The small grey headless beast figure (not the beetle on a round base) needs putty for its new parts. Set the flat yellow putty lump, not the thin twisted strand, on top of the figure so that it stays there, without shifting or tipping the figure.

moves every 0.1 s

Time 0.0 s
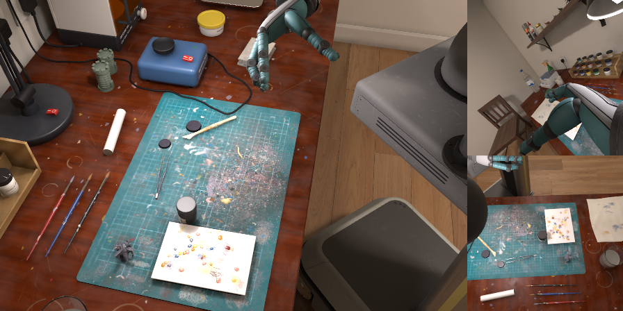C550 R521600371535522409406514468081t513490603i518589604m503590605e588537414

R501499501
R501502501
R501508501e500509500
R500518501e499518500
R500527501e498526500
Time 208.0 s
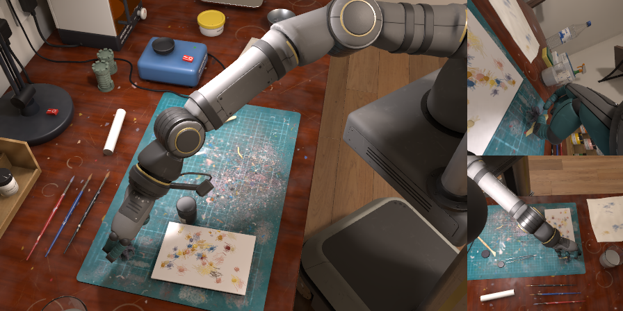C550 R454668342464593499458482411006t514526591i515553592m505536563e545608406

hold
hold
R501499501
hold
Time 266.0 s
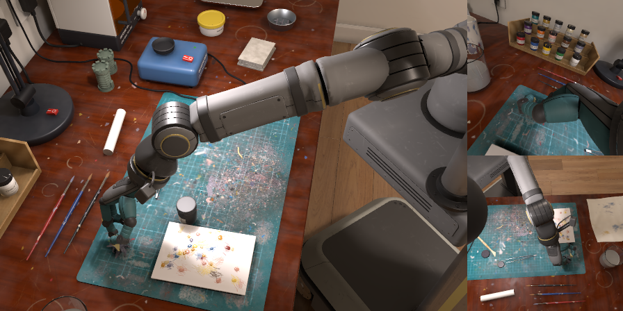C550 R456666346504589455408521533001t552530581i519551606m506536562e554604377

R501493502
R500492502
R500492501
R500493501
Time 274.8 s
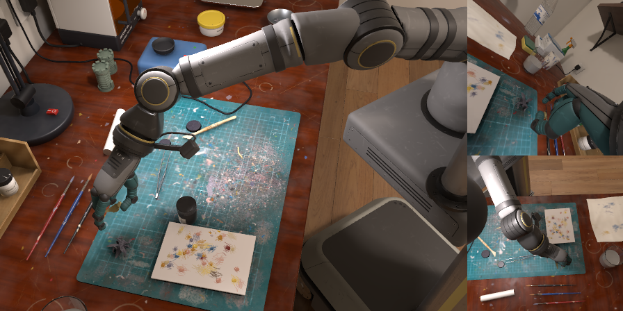C550 R452659354488599493436487424012t520530591i517573605m506536562e548602394

R503499502499477505500
R503499502498478505500
R503500502499485503500
R502500502499491502500
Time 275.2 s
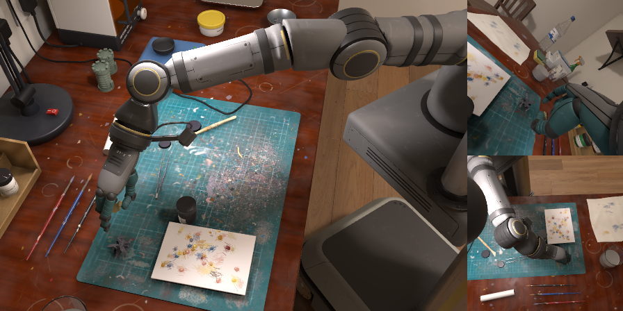C550 R453659354485598489456483412013t520530591i517573605m506536562e546611398

hold
hold
hold
hold
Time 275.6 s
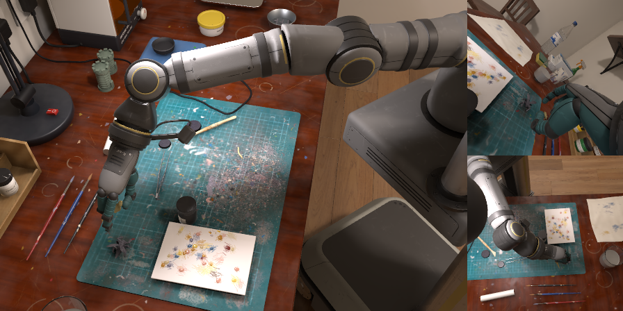C550 R453659354485598488459483410013t520530591i517573605m506536562e545614398

R501500502499508498500
R502500503499516497500
R504500504499523496500
R505500505499525495500
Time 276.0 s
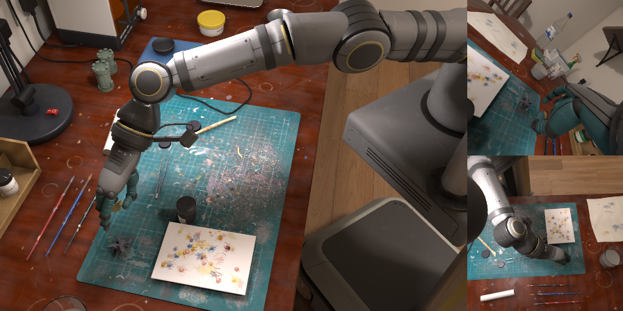C550 R453660354486598489448483416013t520530591i517573605m506536562e547605397

R504501505499526495500
R503501506499526495500
R503501505499526496500e513480482
R503500505498526496500e513484479
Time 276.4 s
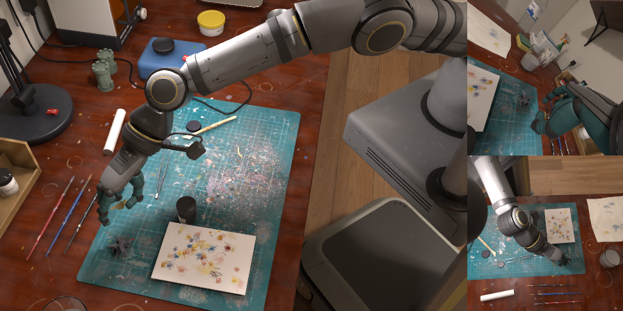C550 R454660356489599491426486435013t520530591i517573605m506536562e551595393

R503500505497526496500e513487479
R503500506497526496500
R503501506497526497500
R503501506497526497500
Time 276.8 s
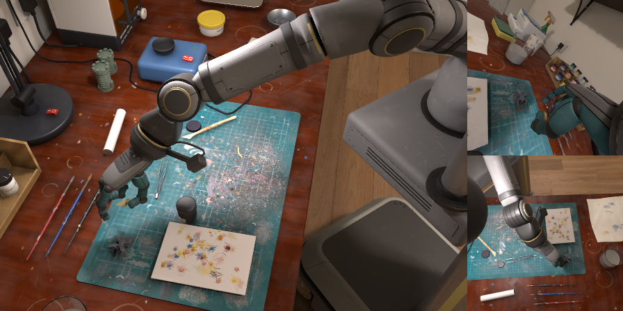C550 R455661357491599491410488459013t520530591i517573605m506536562e555591387

R503501505497525497500
R503501505496525497500
R503502505496526497500
R503501505496526498500
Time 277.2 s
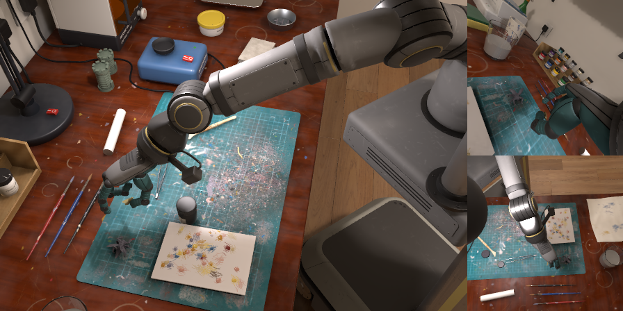C550 R456661359492599489402490485013t520530591i517573605m506536562e559591379

R503501506496526498500
R503500505496524499500
R502499504497518500500
hold
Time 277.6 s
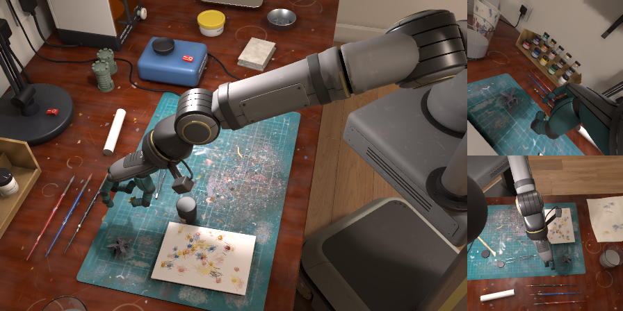C550 R456662360490599488401492512013t520530591i517573605m506536562e562594372

hold
hold
hold
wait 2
Rt500498502i500503500
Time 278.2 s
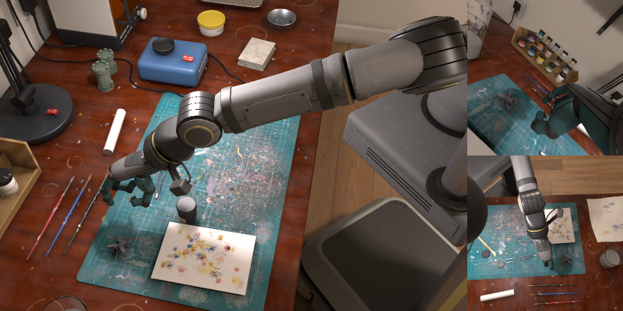C550 R457662360489599488402491516013t520530591i517573605m506536562e563595371

Rt499486511i498505501
Rt498472514i497512500
Rt496467510i496511499
Rt495473503
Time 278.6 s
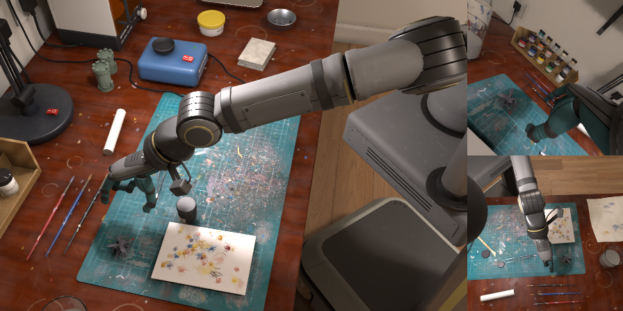C550 R457662360489599488402491516042t518505605i515584605m506536562e563595371

Rt495484498i498503499
Ri499502499
Rt498497499
Ri500501500
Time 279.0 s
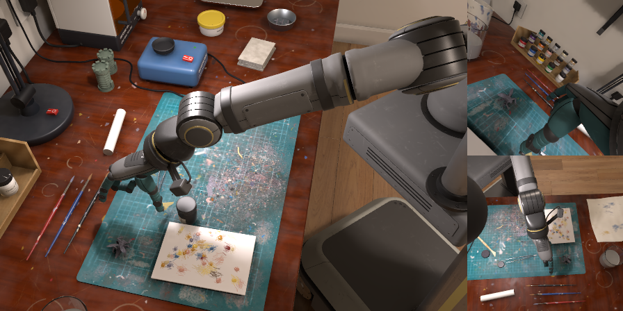C550 R457662360489599488402491516060t513490603i513587604m506536562e563595371

Ri500500501
Ri500501500
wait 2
R499499500
R497498499
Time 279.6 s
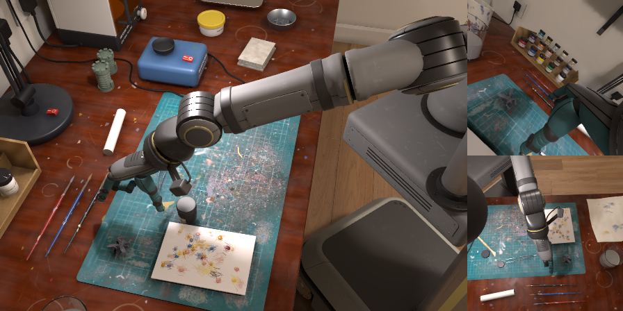C550 R456662360489599488402491516061t512489603i513589604m506536562e563595371

R495497498
R494496497
R494496497
R495497498
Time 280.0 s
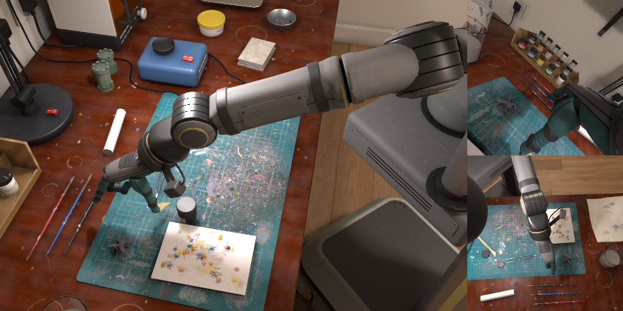C550 R454661359490599488402492515061t512489603i513589604m506536562e562597371

hold
hold
hold
R500499501
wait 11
R500499501500497500500t500508501i500498501
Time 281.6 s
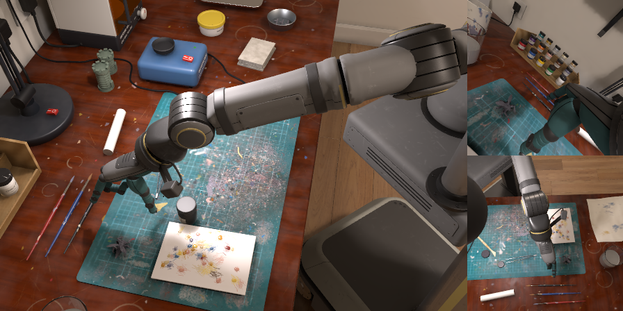C550 R454661359489599488402491516061t512489603i513589604m506536562e561598371

R500500501500493500500t500511498i500492501
R500500500500490500500t500514493i500489496
R500500500500489500500t500513487i500488492
R500499500501488500500t500510489i500488487
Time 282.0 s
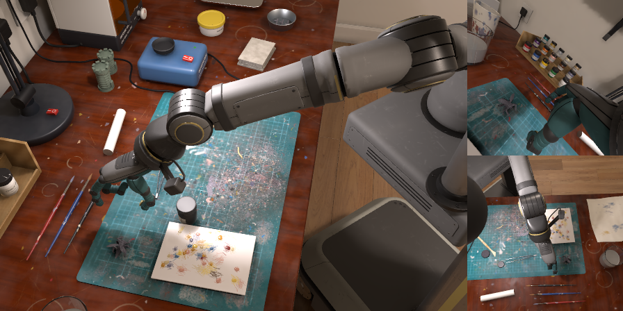C550 R454661358491599487401492509042t512503600i513578603m506536562e560596374

R499499500501488500500t501511493i500490490
R499499500500488500500t502511497i501490494
R499499500500488500500i501491498
R500500500500488500500t501505500i502488500
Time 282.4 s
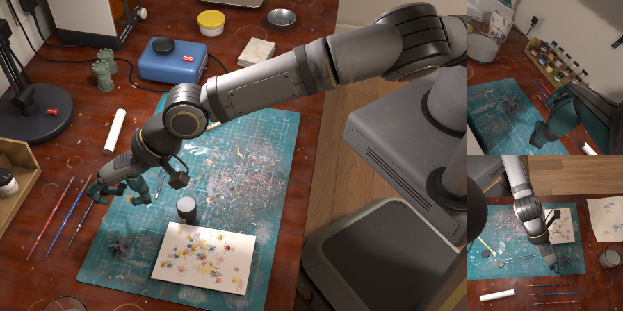C550 R453661358492599487401492494020t514518591i514563591m506536562e558595378

R500499500500488500500t501508500i501488501
R500499500500488500500t501508500i501495500
R500499500501488500500t500507500i500495500
R500500500501488500500t500501500i500499499
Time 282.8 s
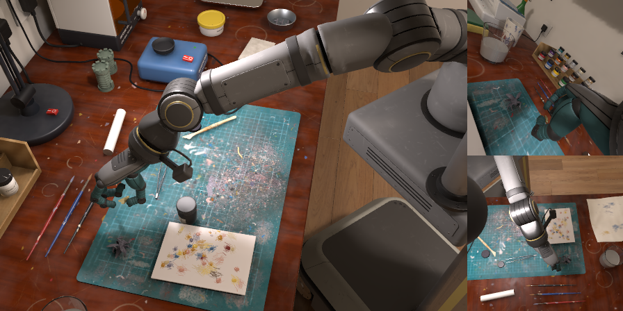C550 R453661358494599487402492481007t515526591i515553592m506536562e556594382

R500500500500488500500t499496499i500495499e494505508
R500500500500489501500t500497500i500498500
R500499500499489503500t500503500
R500500500499489504500t501504500
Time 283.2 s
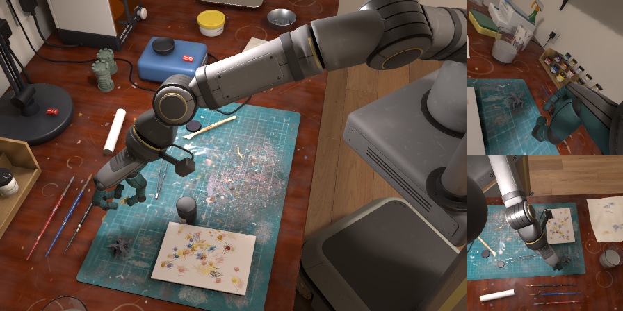C550 R453661357495599487405491469007t514524591i515550592m506536562e554595385

R500499500498489505500t500504500
R500500501498489505500t500501499i500497499
R501500500498489505500t500501500i500501500
R501500500498488505500t500501500i500501500
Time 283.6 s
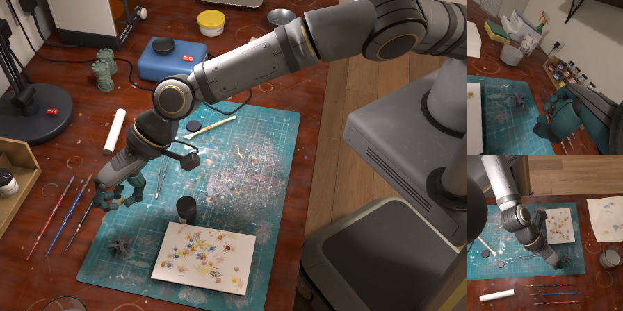C550 R453662357492598484411486458003t515528590i515549591m506536562e553594389

R501500500498488505500
R500500501498488505500
R500500501497489505500
R500500500497489504500
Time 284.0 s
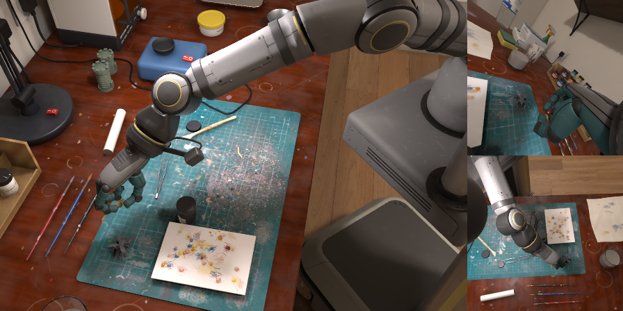C550 R453662357489598481418480447003t515528591i515551592m506536562e551594394

R500499500497489504500
R500500500497489504500
R500500501497489504500
hold
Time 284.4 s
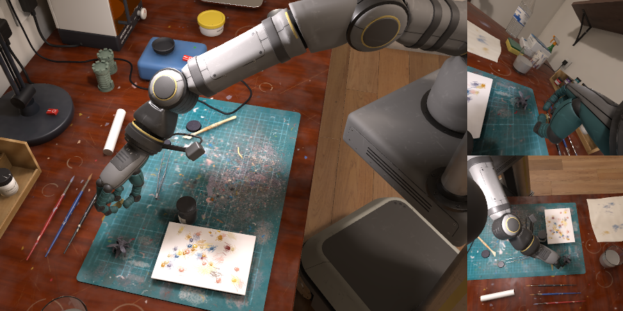C550 R453662356487596477426475438003t515528591i515551592m506536562e549597397

R501499501499495502500
R501499500499498501500
hold
hold
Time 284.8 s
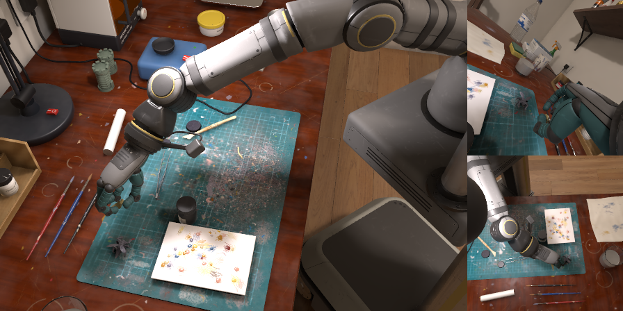C550 R453662356486596475429473435003t515528591i515551592m506536562e549598399

hold
Rt504500500i501497501m499497500
Rm499501504
Rt504500500i501505502
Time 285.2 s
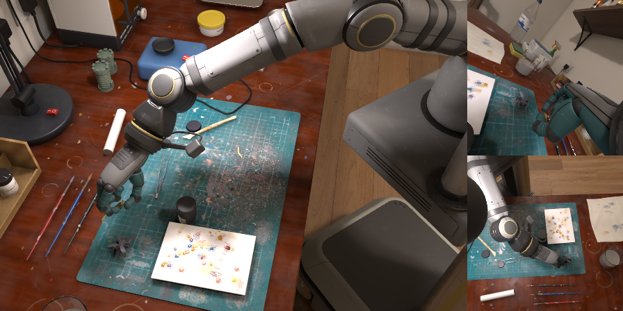C550 R453662356486596475428473436001t518528591i516548593m505536564e549598399

Rt503500500i501506503m500501504
Ri501506503m500501504
Ri501504502
Ri501504502m500501503
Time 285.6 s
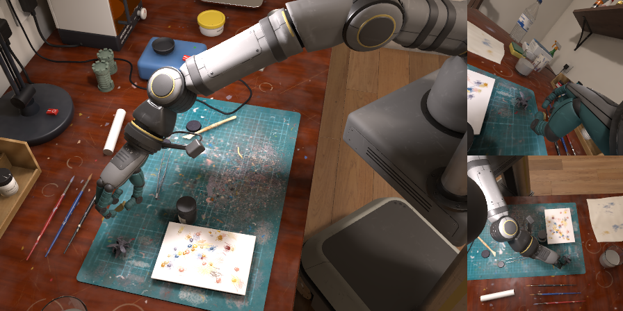C550 R453662356486596475428473436006t520528591i517556596m505537568e549598399

Rm500500503
Ri500503502
Rm500499502
Ri500502501m500499502
Ri500502501
Ri500502501m500500502
Rm500500502
Ri500501501m500500502
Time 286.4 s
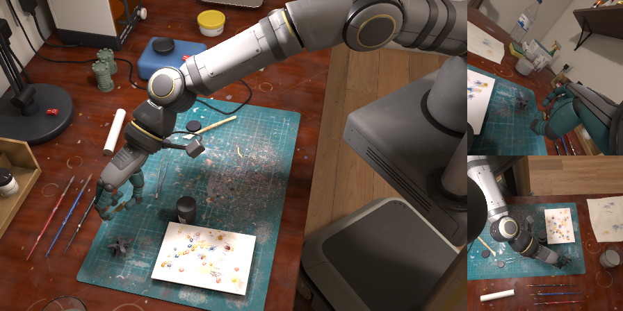C550 R453662356486596475428473436008t520528591i517561599m505536574e549598399

R501499501501501502500i500501501m500500502
R501500501502502504500i500501501m500500502
R501500501502503505500i500502501
R501501501503503505500m500499502
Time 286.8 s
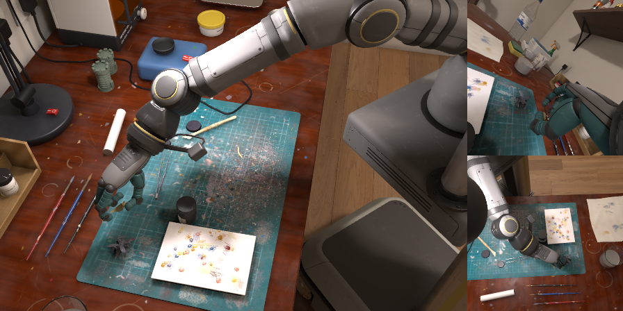C550 R453662356482596477428471437009t520528591i517563600m505536576e549596399

R501501501503503505500i500502501
R501501501503503505500m500500502
R501501500503503506500m500500502
R501501500503503506500i500501501m500500502
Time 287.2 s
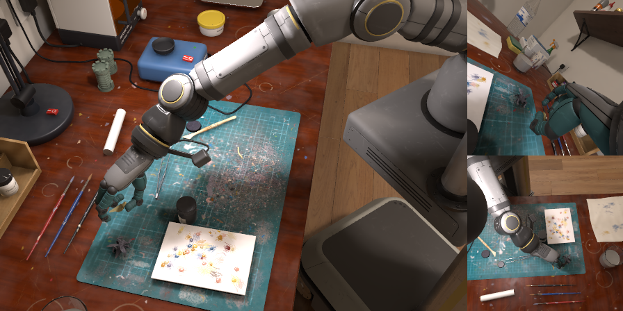C550 R452663356476595481428469438010t520528591i517565601m505535579e550593399

R501501500503503506500i500501501m500500502
R501501501503503505500i500502501m500500502
R501501501503503505500i500502501m500500502
R501501501503503505500i500502501m500500502
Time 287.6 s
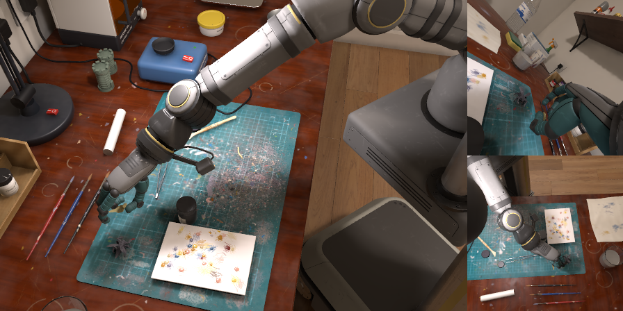C550 R452663356470594485428467439011t520528591i517567603m505535581e551592401

Ri500502501m500500502
Ri500502501m500500502
Ri500502501m500500502
Ri500502501m500500502
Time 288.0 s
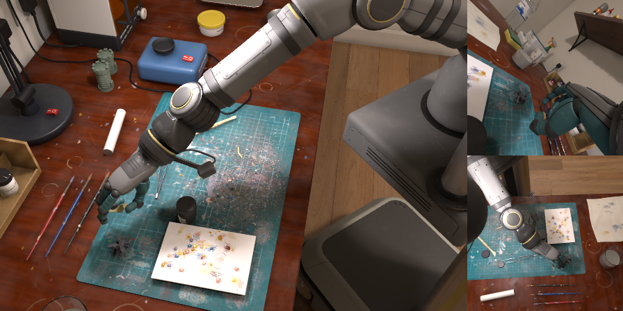C550 R452664357467594487428466440013t520528591i517571604m505535585e551591403

Ri500503501m500500502
Rm500500502
Ri500503500m500500502
Ri500503500m500501502
Rm500501502
Rm500501502
Ri500502500m500500502
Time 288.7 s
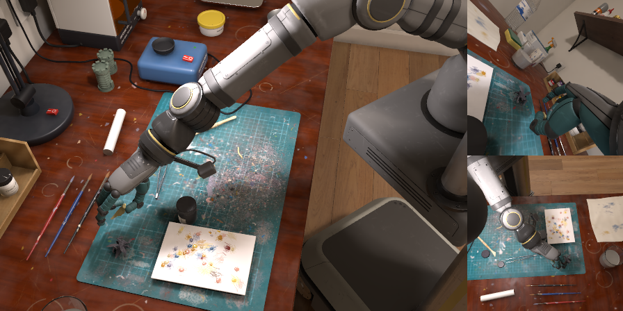C550 R452664357467594487428466440015t520528591i517575605m505536589e551591403

Rm500500502
Rm500500502
Rm500501502
Rm500501502
Rm500501502
